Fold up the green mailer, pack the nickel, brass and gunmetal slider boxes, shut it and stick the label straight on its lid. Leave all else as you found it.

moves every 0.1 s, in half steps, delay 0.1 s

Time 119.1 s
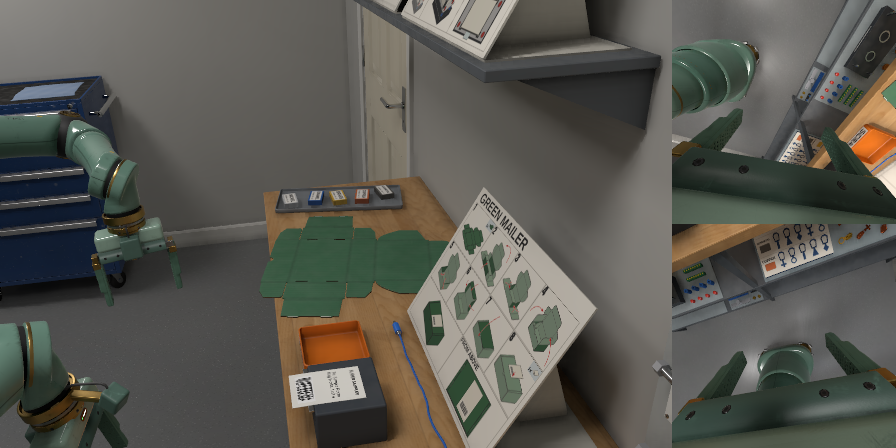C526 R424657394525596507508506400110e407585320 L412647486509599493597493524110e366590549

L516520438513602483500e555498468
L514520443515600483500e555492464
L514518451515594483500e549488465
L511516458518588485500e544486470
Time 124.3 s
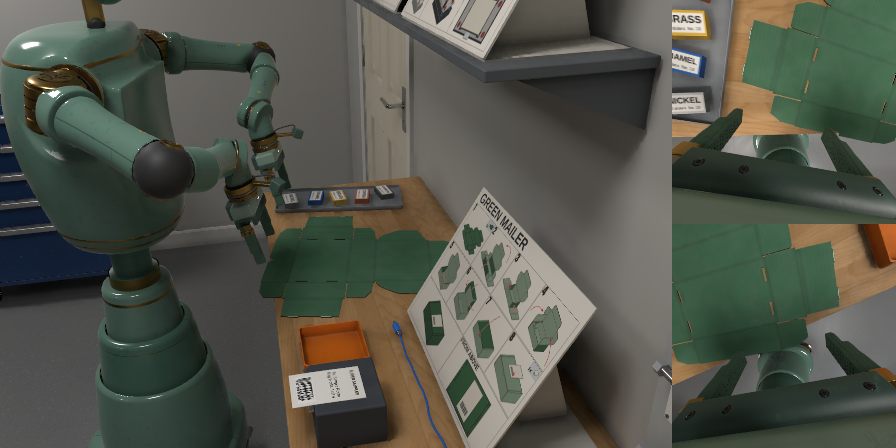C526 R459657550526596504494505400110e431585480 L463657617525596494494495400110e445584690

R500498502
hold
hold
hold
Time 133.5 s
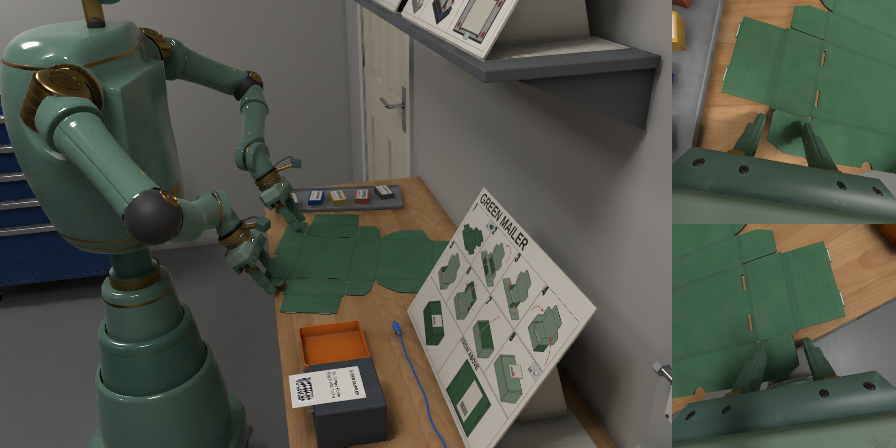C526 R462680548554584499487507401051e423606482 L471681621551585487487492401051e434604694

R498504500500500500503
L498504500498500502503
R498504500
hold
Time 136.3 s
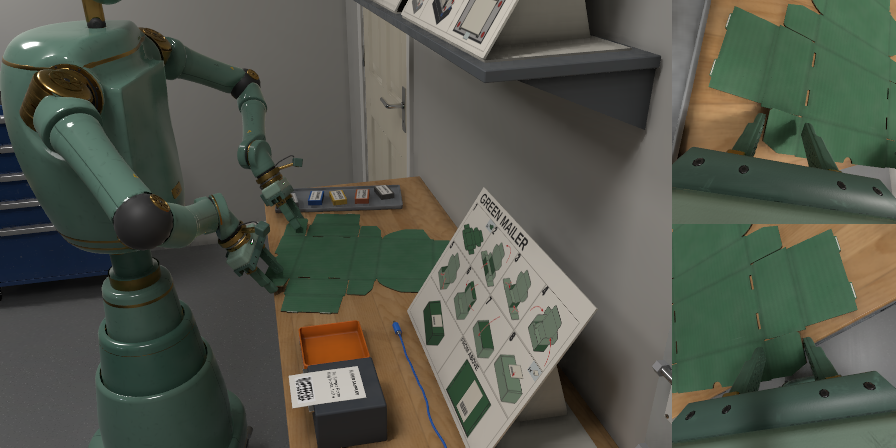C526 R463679551555583512487523403054e419606478 L471679619550583474488477403052e432603697

R503474516508500499500 L498474486492500501500
R503476520 L499476482
R504478522498500500500 L498478478504500499500
R502482522490500502500e529498527 L496482478510500498500
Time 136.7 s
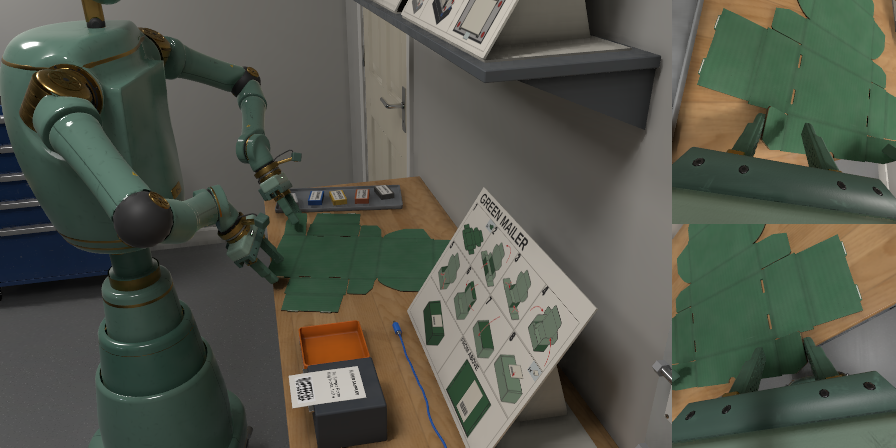C526 R463673554556582515487526404054e420605478 L471674615550582471488473404052e432602698

R502488526482498501500 L496488476516500497500
R503492528478498502500 L496494474522502496500
R503496528478500504500 L497498472524500496500
R502500524478500504470 L498502476522500496472
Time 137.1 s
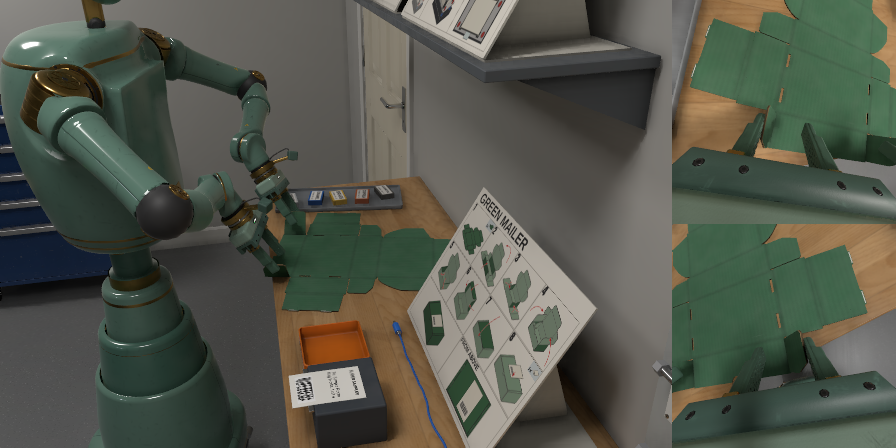C526 R464671559554584505487514402054e427606486 L470671610551584482487486402052e437603691

R498506511480500501500 L494508491520500497500
R491510497484500501460 L491512506516500499475
R490506488 L492508514
R493500485496500501500 L499500516502500500500
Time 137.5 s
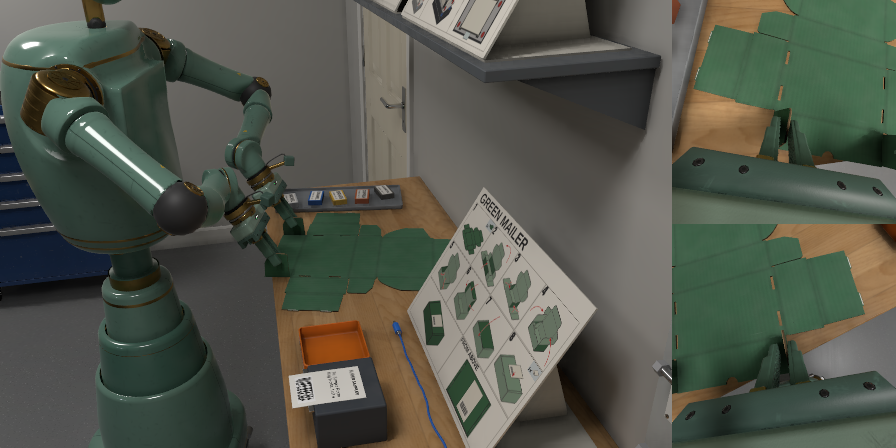C526 R463673561553585494487501401012e431608494 L469673609552585493487499401013e441606682

R496498489
L501498504
R500500500
R500500500500500500487 L500500500500500500487
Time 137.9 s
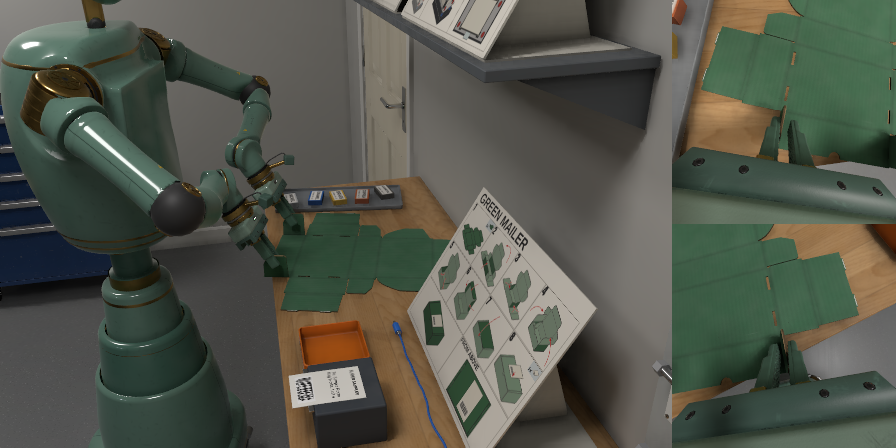C526 R463673559553585493487500401012e430608493 L469673611553585493487500401013e440605684

hold
hold
hold
hold
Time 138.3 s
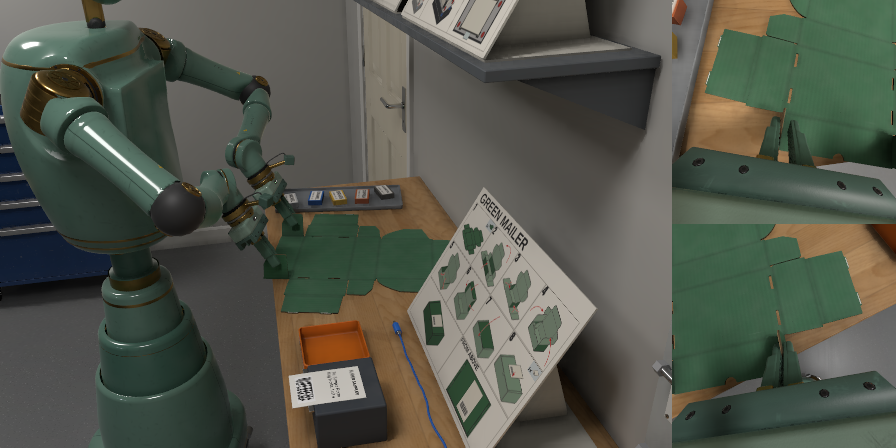C526 R462673559553585493487500401002e430608493 L469673611553585493487499401003e440605684

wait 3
L498498502
R500498500e504504499 L498496502e506502501
Re508510497 Le509510503
R502498498e509518494 L500498500e509518505
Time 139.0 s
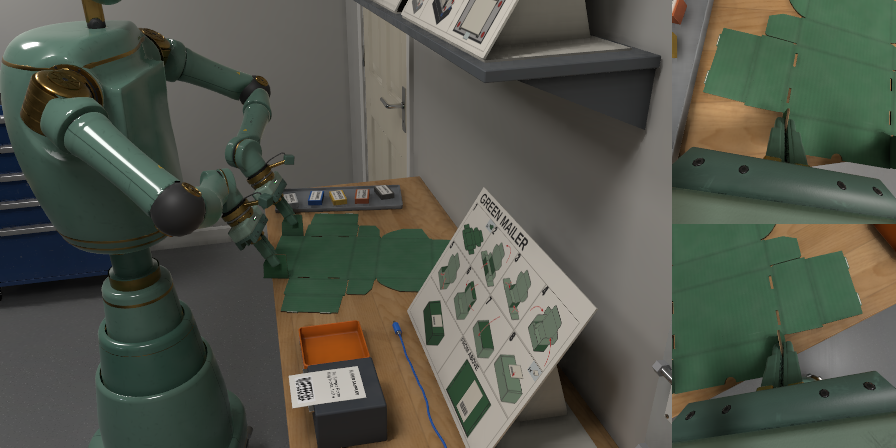C526 R462672559553585493487500401002e430608493 L469673611553585493487499401002e440606684

Re511522494 Le511520504
Re511524494 Le513522506
Re513524496 Le511524506
R502500500e514524498 L500500502e511524504
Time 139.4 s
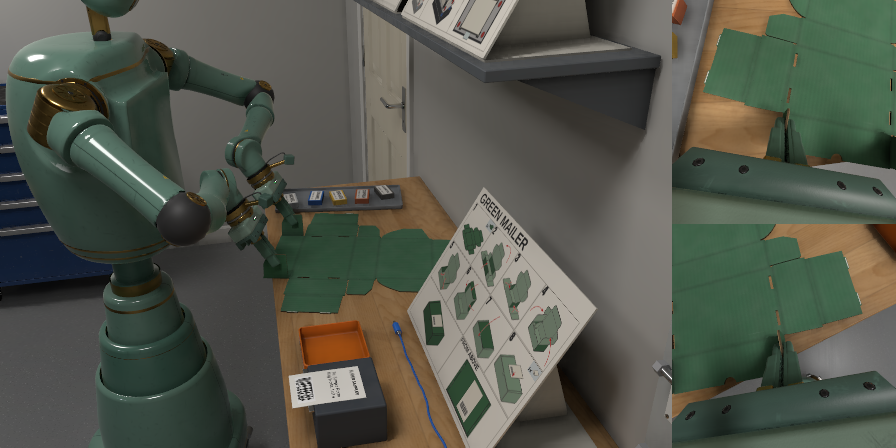C526 R462672559553585493487500401002e433613492 L469673611553585493487499401002e443610685

Re512520498 Le511518502
Re508514499 L500500500e508514501
R500500498 L498502500e506508499
L498500500e502504500
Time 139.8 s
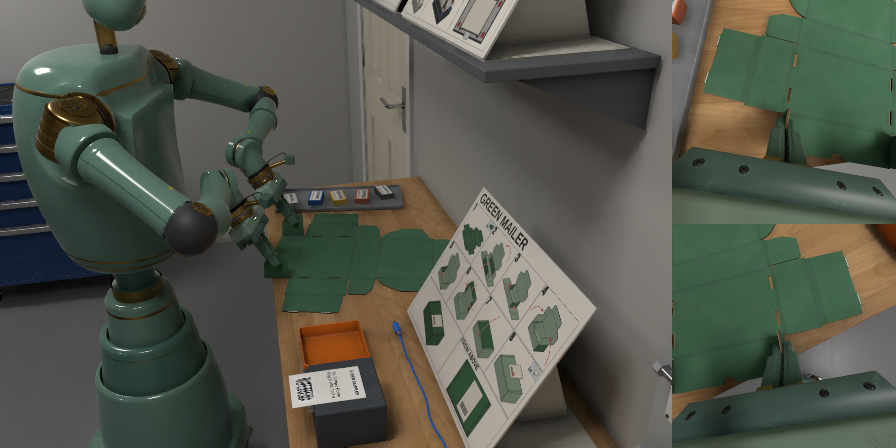C526 R463672559553585493487500401002e435617491 L469673611553585493487499401002e445614686

hold
hold
hold
R506500497501502516500 L504500501505500515500
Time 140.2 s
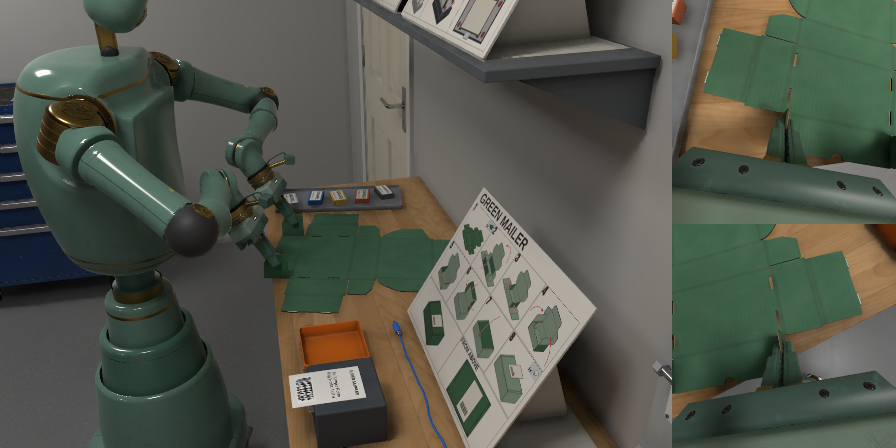C526 R462672559553585493487500401002e435617491 L469673611553585492487499401002e445615686

R510498496503502530500 L509498503507500529500
R513498496504502536500 L513496502508500535500
R513498494503504538500 L512496500508500537500
R513498494503504538500 L512496500508500537500
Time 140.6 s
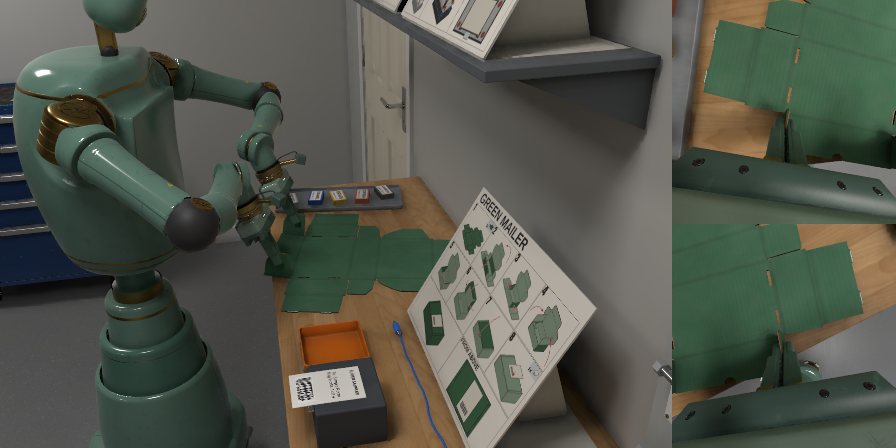C526 R465671559535594496487501401002e437612489 L471672611534594496487500401003e449609684

R513500496503502538500 L514498502506500535500
R513500496503502538500 L514498500506500535500
R513502496503502538500 L514498500506500535500
R515502495503502538500 L514500500508500535500
